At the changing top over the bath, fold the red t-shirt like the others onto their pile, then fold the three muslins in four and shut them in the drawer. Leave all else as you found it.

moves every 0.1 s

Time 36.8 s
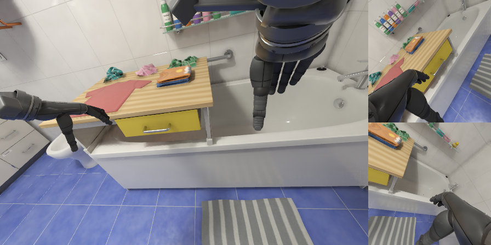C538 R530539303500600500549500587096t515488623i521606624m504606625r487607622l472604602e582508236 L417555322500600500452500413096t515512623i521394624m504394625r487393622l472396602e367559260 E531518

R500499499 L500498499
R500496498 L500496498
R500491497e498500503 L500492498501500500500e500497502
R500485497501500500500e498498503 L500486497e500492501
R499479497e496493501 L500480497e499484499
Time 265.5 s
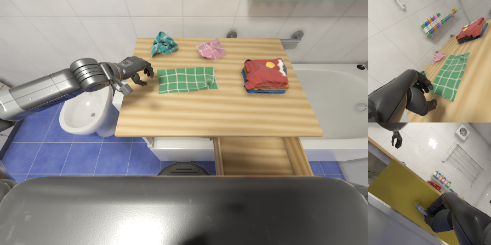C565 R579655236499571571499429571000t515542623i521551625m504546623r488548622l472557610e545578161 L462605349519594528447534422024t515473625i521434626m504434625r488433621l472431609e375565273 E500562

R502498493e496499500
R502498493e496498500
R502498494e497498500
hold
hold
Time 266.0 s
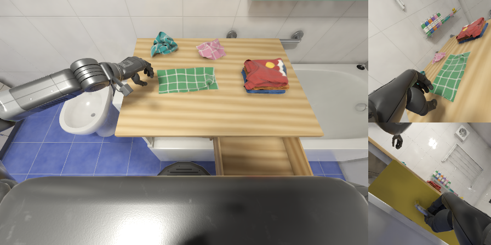C565 R579655233499571571498429571000t515542623i521551625m504546623r488548622l472557610e543578162 L462605349519594528447534422024t515473625i521434626m504434625r488433621l472431609e375565273 E500562

hold
Rt504527487i499483493m501496498r500496498l501497499
Rt501509497i500494498m500499500r500499499l500499500
Rt500499500i501500500m500501500r500501500l500501500
Rt500499500i501500500m500501500r500501500l500502500
Rt500499499i500501499m500502499r500502500l500502500
Rt500499499i499502499m500503499r500502500l500502500
Rt499495499i500510500m499509500r501506500l500506500
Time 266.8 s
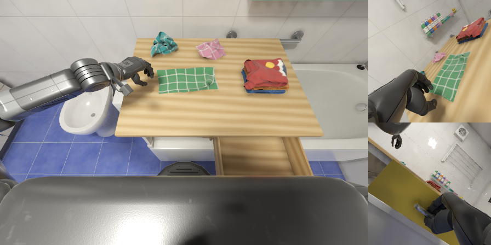C565 R580655233499571571499429571000t516539623i521554625m504550622r488552622l472560610e543578162 L462605349519594528447534422024t515473625i521434626m504434625r488433621l472431609e375565273 E500562

Rt499487501i500513500m499515502r500513499l500509499
Rt499487501m500518502r500517500l500509499
Rt500492501m501511502r500512499
Rr500505500l500502500
hold
Rt500501500
hold
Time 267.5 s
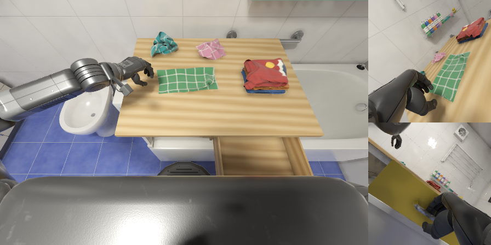C565 R580655233499571571499429571024t515527624i521566625m504567625r488567622l473569609e543578162 L462605349519594528447534422024t515473625i521434626m504434625r488433621l472431609e375566273 E500562

hold
R502497498500499500500e499500500
R503495496500498500500e497499500
R504493493500497500500e497499500
R504493492500497500500e496500501
R504493492e495500501
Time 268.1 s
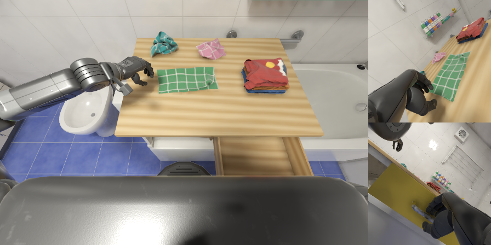C565 R581652230497570571497429570024t515528624i521566625m504567625r488567622l473569609e542577162 L462605349519594528447534422024t515473625i521434626m504434625r488433621l472431609e375565273 E500562

R503494494499498500500e497499500
hold
hold
hold
R502499501t500494500i500506500m500506500r500506500l500506500
R503499500500499500500t500488500i500512500m500511500r500511500l500511500
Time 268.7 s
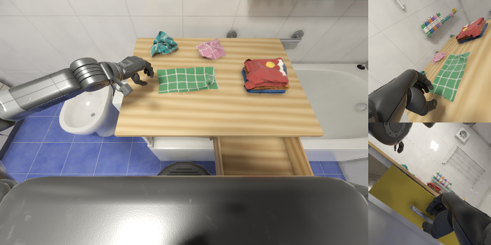C565 R581650228496571570495430571025t515527624i521567625m504568625r488568622l473570609e541577162 L462605349519594528447534422024t515473625i521434626m504434625r488433621l472431609e375565273 E500562

R506499500500497500500t500485500i500515500m500515500r500515500l500515500
R508498499500496500500
R511497499499495500500
R514496498499494500500
R517495498498492500500e522501498
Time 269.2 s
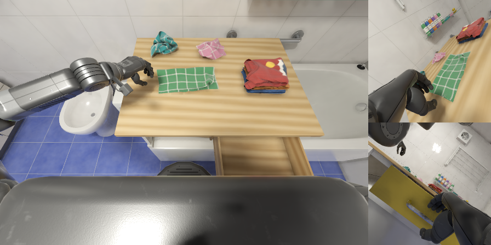C565 R586649227490571569490430571055t515512624i521582625m504583625r488583622l473585609e548577161 L462605349519594528447534422024t515473625i521434626m504434625r488433621l472431609e375565273 E500562

R519493499498491500500e524502499
R520491500498489500500e527500499
R523489500498488500500e531501500
R526486501498487500500e532500501
R528482503498485499500e530504504
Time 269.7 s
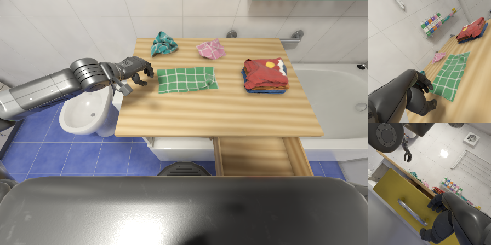C565 R596645227478574564476432570055t515512624i521582625m504583625r488583622l473585609e562577161 L462605349519594528447534422024t515473625i521434626m504434625r488433621l472431609e375565273 E500562

R532475506497484499500e529510508
R533470508497484499500e529511510
R532467511497484498500e531511512
R527468513497484498500e531510513
R517475516497485498500e525510513
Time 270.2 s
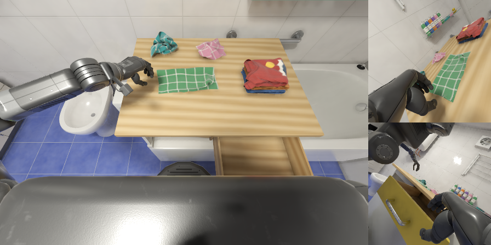C565 R611630230463577551455437563055t515512624i521582625m504583625r488583622l473585609e577582166 L462605349519594528447534422024t515473625i521434626m504434625r488433621l472431609e375565273 E500562

R507481520497487498500e519511513
R499487530497490497500e514514514
R495490540496492496500e515512513
R492492550496493496500e519509514
R490492555496493497500e525507517
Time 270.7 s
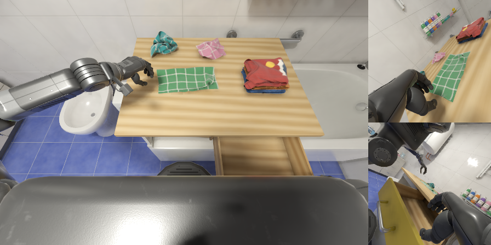C565 R611624243459582540442443558055t515512624i521582625m504583625r488583622l473585609e587588173 L462605349519594528447534422024t515473625i521434626m504434625r488433621l472431609e375565273 E500562

R488492557497493497500e528507521
R486493555497493496500e529506524
R484492550497493496500e528504524
R482492545497493496500e527502523
R478492541497494495500
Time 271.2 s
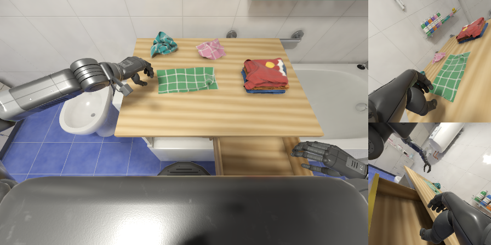C565 R603621272460587528430451552055t515512624i521582625m504583625r488583622l473585609e602590185 L462605349519594528447534422024t515473625i521434626m504434625r488433621l472431609e375565272 E500562

R473492539497494494500
R468491537498494494500
R465491536498494495500
R462492536497494495500
R461493535497494495500e529491537
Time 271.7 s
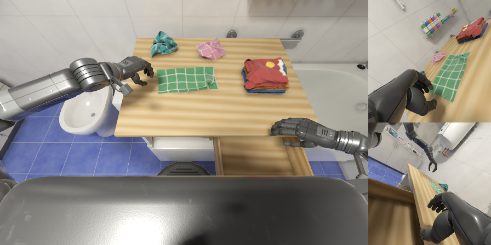C565 R587617291467592519420462546055t515512624i521582625m504583625r488583622l473585609e614590199 L462604348519594528447534422024t515473625i521434626m504434625r488433621l472431609e375565272 E500562

R461493534497494495500
R461493535497493495500
R462494535498493495500
R463494534499493496500
R465495531500494496500
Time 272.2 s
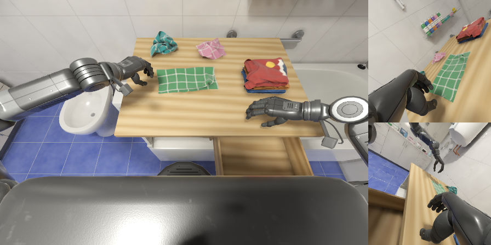C565 R570614306473596511412471538055t515512624i521582625m504583625r488583622l473585609e629581224 L462605348519594528447534422024t515473625i521434626m504434625r488433621l472431609e375565272 E500562

R468495528500494497500e503500551
R467495528499494497500e487524550
R463495530499493497500e476534555
R461496531499493496500e472529557
R461496532499493496500
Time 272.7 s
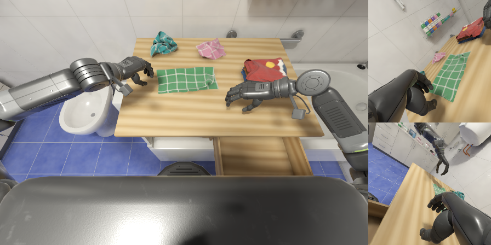C565 R551612322480598505406479527055t515512624i521582625m504583625r488583622l473585609e623590252 L462605348519594528447534422024t515473625i521434626m504434625r488433621l472431609e375565272 E500562

R462496532499493496500
R463496531500493496500
R464497531500493496500
R465499532500493496500
R466500533500493496500
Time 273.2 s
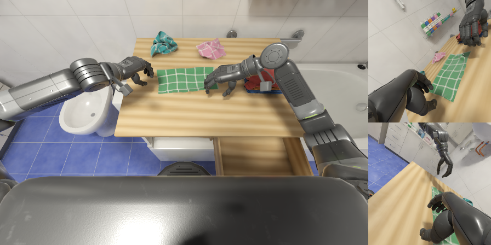C565 R534611336486599501402486516055t515512624i521582625m504583625r488583622l473585609e605594279 L462605348519594528447534422024t515473625i521434626m504434625r488433621l472431609e375565272 E500562

R466501534500493496500
R467502533501493496500
R468503532501493496500
R471504530501494497500
R474504528501494497500
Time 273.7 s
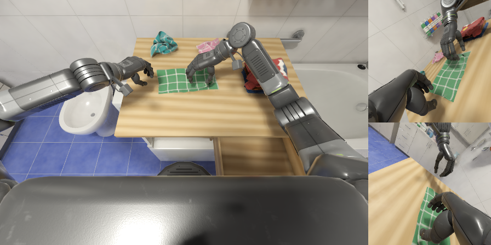C565 R516613355494600500400494502055t515512624i521582625m504583625r488583622l473585609e584589298 L462605348519594528447534422024t515473625i521434626m504434625r488433621l472431609e375565272 E500562

R478504525501495498500
R480504522500495498500
R483504519500496498500
R486503516501497498500e478484513
R490502513501498499500e483486510
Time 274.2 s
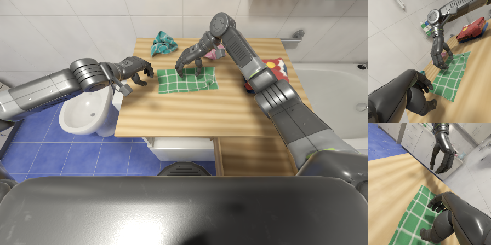C565 R506616366498600499400498494055t515512624i521582625m504583625r488583622l473585609e569581307 L463605348519594528447534422024t515473625i521434626m504434625r488433621l472431609e375565271 E500562

R492501510501498499500
R494501507
R496500505501499500500
R498499502500499500500
R500499500
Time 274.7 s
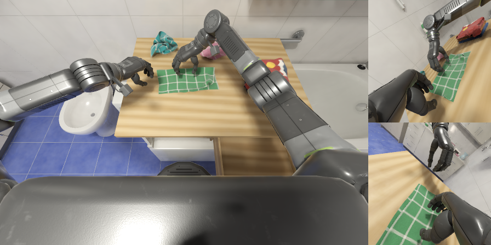C565 R502617370499600499400499491055t515512624i521582625m504583625r488583622l473585609e563577309 L463605348519594528447534422024t515473625i521434626m504434625r488433621l472431609e375565271 E500562

hold
hold
hold
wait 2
R501498497
hold
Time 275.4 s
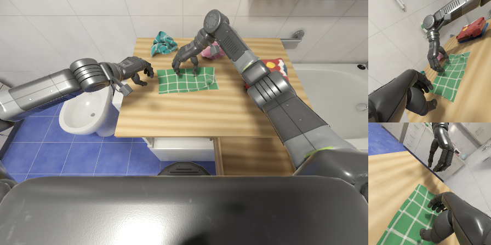C565 R502617370499600499400499491055t515512624i521582625m504583625r488583622l473585609e563577309 L463605348520594528447534422024t515473625i521434626m504434625r488433621l472431609e375565271 E500562

hold
hold
R502502499
R502505498
R503509498501500500500
R503510498
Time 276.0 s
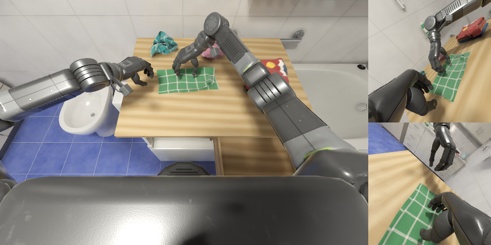C565 R503619369499600499400499491055t515512624i521582625m504583625r488583622l473585609e564579309 L463605348520594528447534422024t515473625i521434626m504434625r488433621l472431609e375565271 E500562

R503512498501501500500
R503512497
R503510497
R502507498
hold
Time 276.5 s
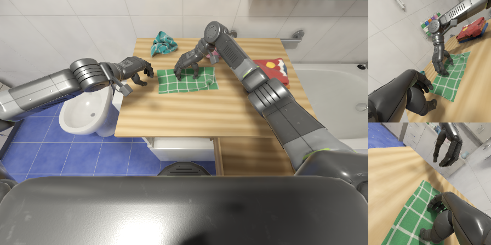C565 R504624369499600500400499492055t515512624i521582625m504583625r488583622l473585609e565582307 L463605348520594528447534422024t515473625i521434626m504434625r488433621l472431609e375565271 E500562

R501501499
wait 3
R501499499
R501501499
R501503499
R501504499
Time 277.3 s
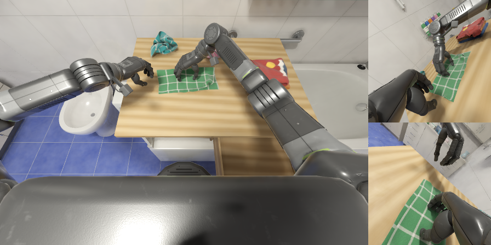C565 R504626369499600500400499492055t515512624i521582625m504583625r488583622l473585609e565582307 L463605348519594528447534422024t515473625i521434626m504434625r488433621l472431609e375565271 E500562

R501503499
R501503499
R501504499
hold
hold
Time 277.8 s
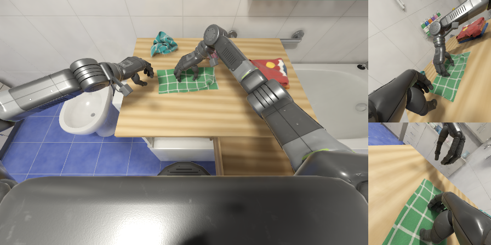C565 R504627369499600500400500492056t515511624i521581625m504582625r488583622l473585609e564583307 L462605348519594528447534422024t515473625i521434626m504434625r488433621l472431609e375565272 E500562

Ri500501500
hold
Rt501500501m500500501
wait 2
Rt500506500i500494500m500495500r500494500l500495500
R502504499500500500500t500511500i500488500m500490500r500489500l500490500
Ri500488500m500488500r500488500l500489500
Rt500512500i500488500m500488500r500488500l500490500
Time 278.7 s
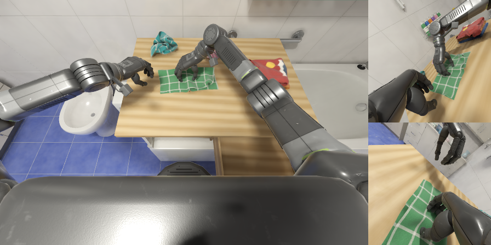C565 R504627369500600501400500492042t515515625i521573625m504573625r488574622l473576609e564582307 L463605348519594528447534422024t515473625i521434626m504434625r488433621l472431609e375565272 E500562

Rt500511500i500488500m500488500r500488500l500489500
R501503498t500512500i500495500m500495500r500495500l500489500
Rt500513500i500494500m500494500r500494500l500495500
R501504499t501505499m500498500r500494500l500493500
Rt501508498i500493499m500495499r500491500l500493500
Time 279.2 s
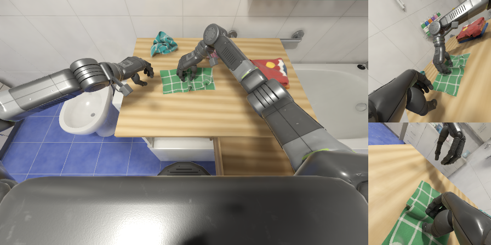C565 R504627369500600501400500492020t514526625i521562626m504562626r488562622l473564610e564582307 L462605348520594528447534422024t515473625i521434626m504434625r488433621l472431609e375565272 E500562

Rt502513496i500491498m500494498r500492500l500491500
R501503498i500492498
hold
Ri500497499m500498500r500498500
R502503499t500503499
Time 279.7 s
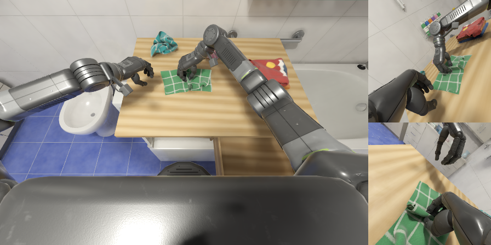C565 R504627369500600501400500492003t516537622i521554624m504556624r488554622l473555610e564583307 L463605348520594528447534422024t515473625i521434626m504434625r488433621l472431609e375565272 E500562

R502503499m500498500l500499500
Rt500503500i500498500r500498499
R502504499t500501500l500498500
Rt500499501i500499501m500500501
Rt499498501r500498500
Rt499498501i500500501l500499500
Rm500499501r500498500l500498500
hold
Rr500498500
hold
Rt500501500i500499500m500499500l500499500
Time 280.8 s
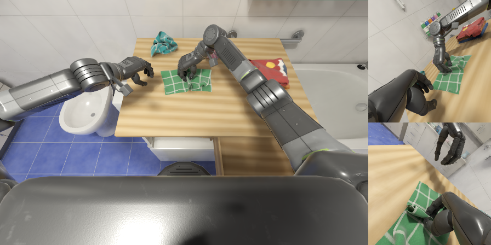C565 R503627369499600501400499492003t516535623i521552625m504554625r488549622l473551610e564583307 L463605348519594528447534422024t515473625i521434626m504434625r488433621l472431609e375565272 E500562

R503504499t500505499i500498499m500498499
Rt500509498i500496499m500497499
R503503499i500495498r500499500
Rt500509497
Rm500497499r500498500l500499500
Rt500509497
R503502498
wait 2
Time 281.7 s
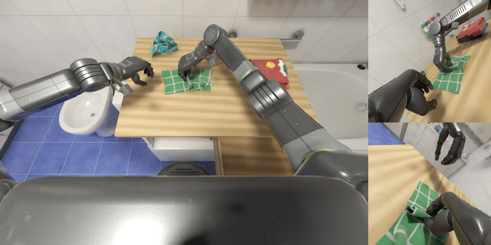C565 R504627369499600501400499492000t516536623i521551625m504552625r487547622l473549610e564583307 L463605348520594528447534422024t515473625i521434626m504434625r488433621l472431609e375565272 E500562

R502502499
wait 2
R502500499
R502497499
R502493499
R501488499
R501485499
R501484498
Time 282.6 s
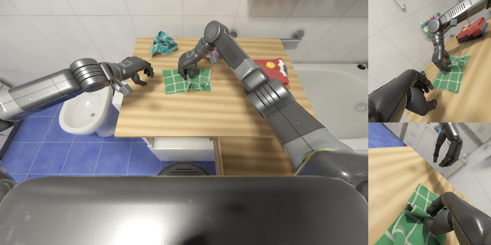C565 R504623369500600501400500492000t516537623i521551625m504552625r487547622l473549610e565582307 L463605348519594528447534422024t515473625i521434626m504434625r488433621l472431609e375565271 E500562

R501485499499500499500
R501485499
R501485499
R501486499
R501489499
